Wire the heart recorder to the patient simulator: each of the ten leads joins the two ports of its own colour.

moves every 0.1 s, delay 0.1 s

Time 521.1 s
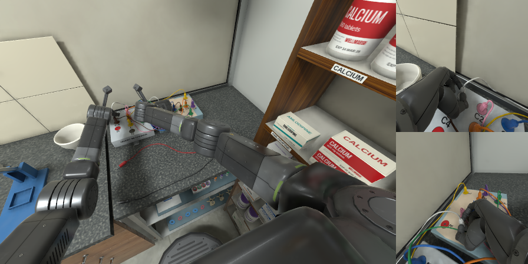C548 R452626406464572559585499553002t518534606i519557609m506545563r490543556l478542551e511582319 L395625395518576563596502471002t518466606i518443608m506455563r490457556l478458551e425593279

Ri502489494
Rt501512494i503487492 Lt501488494i502512493
Rt502517491i504483489 L501499499t502483491i503516490m500500501
R502499499 Lt502482490
R501500499t502517490i504482488e499496501 L501500499t502484491i503515491
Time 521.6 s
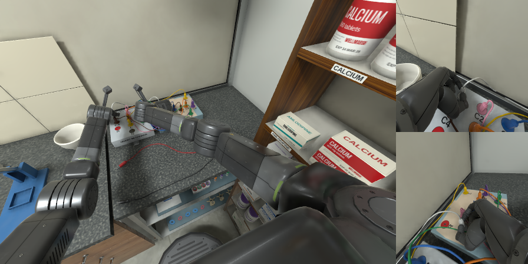C548 R452625406464572559585499553002t518534606i518557609m506545563r490543556l478542551e511581319 L395625395518576563596502471002t518466606i519443608m507455563r490457556l478458551e425593279

R501501499t501516491i503484489e498495501 L501501499t501486493i502513492m500500499
R501502499t501514493i503486491e497496500 L501502499t502484492i503515491
R501503499t501515492i503484490e497497499 L501503499t502483490i503516489
Rt501517491i503483489e497498499 Lt503482490i501517489
Rt501518490i503482488 Lt502482489
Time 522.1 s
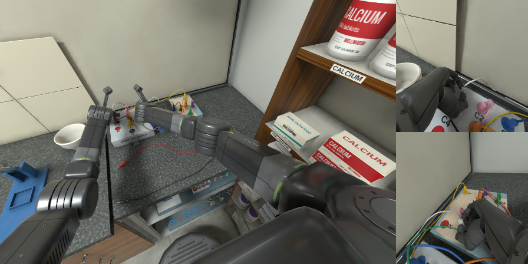C548 R452626407464572560585499553002t519534606i519557609m506545563r490543556l478542551e511580320 L395626396518575563596502471002t517466607i519443608m507455562r490457556l478458551e425593280

hold
L501501499
R501500499
hold
Rt502520488i504480486 Lt502479487i504519487
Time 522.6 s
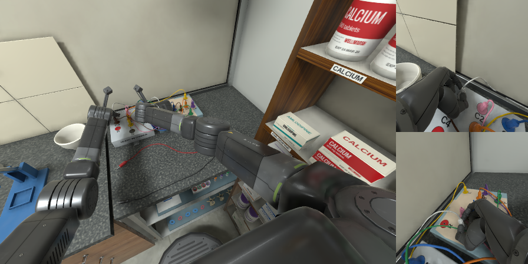C548 R452627406464572559585499553002t519534606i519557609m506545563r490543556l478542551e511580319 L395626396518576563596502471002t518466607i518443608m507455562r490457556l478458551e425593280

Rt502521487i504479485 Lt503478486i505520486
R501501500t502522486 L500502499i505521485
R501502499 L501502499
R500502498e498496501 L501503499t503477485
R500502499i505478484e498496500
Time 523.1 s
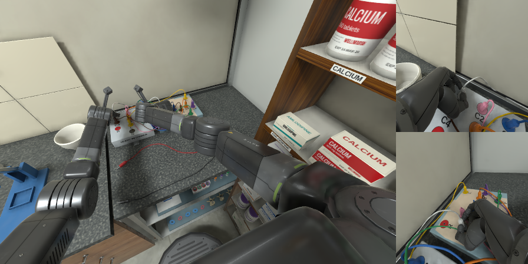C548 R452627407464572559585499553002t519534606i519557609m506545563r490543556l478542551e511580319 L395626396518575563596502471002t518466607i518443608m507455562r490457556l478458551e425593280

hold
hold
R501502499t502524485i505477483 L501503499t503476484i505522484
R501503499t502525483i505476481 Lt503475482i505523482
Ri506476481 L501504499t503474482
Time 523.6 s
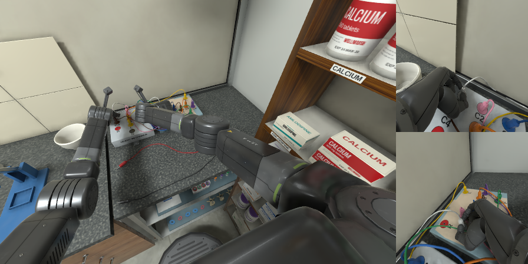C548 R452627407464572559585499553002t519534607i518557609m506545563r490543556l478542551e510579320 L395626396518575563596502471002t518466607i518443608m507455562r490457556l478458551e425593280

R500503499
R500504499
hold
hold
R500502499 L500502499
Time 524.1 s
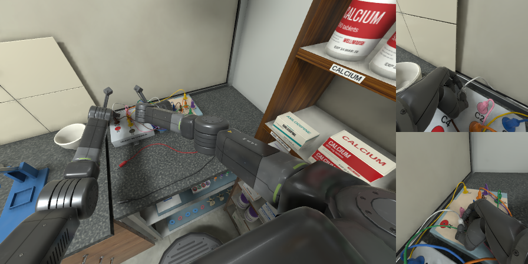C548 R452627407464572560585499553002t519534607i518557609m506545563r490543556l478542551e510579320 L395627396518575563596502471001t518466607i519443608m507455562r490457556l478458551e425593280

R500501499 L500501499
R500504499 L500503499
R500507498 L500506499
R501509498 L500507499
R501510499499500500500 L499509499
R500511499 L499509499
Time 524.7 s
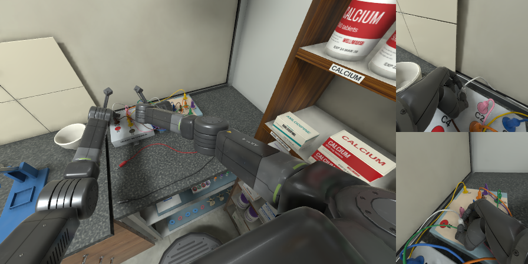C548 R452627407464571560585499553002t520534607i518557609m506545563r490543556l478542551e510579320 L395627396518575564596502471001t518466607i519443608m507455562r490457556l478458551e425593280

R500511498 L500510499
R499509499
R499508499
hold
hold
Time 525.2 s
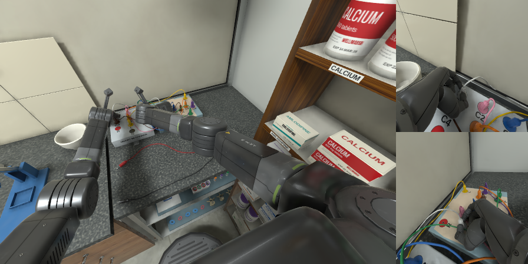C548 R452628407464572560585499553002t520534607i518557609m506545563r490543556l478542551e508579319 L394627396518575564596503471001t518466607i519443608m507455562r490457556l478458551e425593281

hold
R500503499500500500500 L500503499
R500499499i506476482 L500499498500500500500
R500498499t500519488i504482487m500500502r500499502l500499501 L500498498t502481488i503517487m500501503r500501502l500501501
Rt498507495i501496495m500499507r500499504l501498505 L500498498501500500500t501493496i501504496m500502507r500501504l501502505
Rt498497500i499506499m500499507r500499506l501498507 Lt500503499i499494499m500501507r500502508
